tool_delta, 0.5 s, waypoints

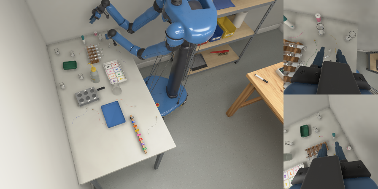R -408 1331 1598, -64 76 -9, -12 1 99, 30. L -263 1498 1566, -25 77 58, 93 3 36, 42. Base. Camera 1616, 3 85 53, 100 -3 0

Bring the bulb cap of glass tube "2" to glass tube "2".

R500499499500500500500 L454505587503500494500 B500500500
